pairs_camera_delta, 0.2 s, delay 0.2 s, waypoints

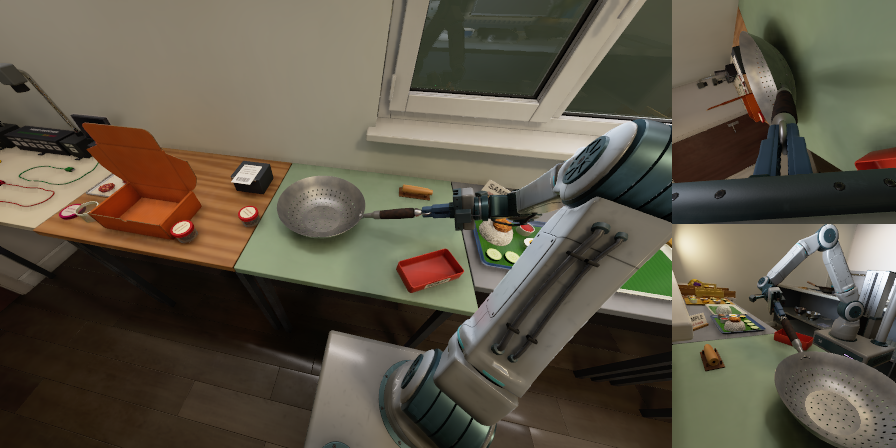R 271 -36 670, -86 4 50, 31 82 47, 6. Base. Camera 635, 0 -66 -75

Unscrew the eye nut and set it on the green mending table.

position x=+3 y=+0 z=-2 rotation rx=+47.3 ry=-1.9 rz=-27.2 grip=+1 | base forward=+0 left=+0 turn_left=+0.0
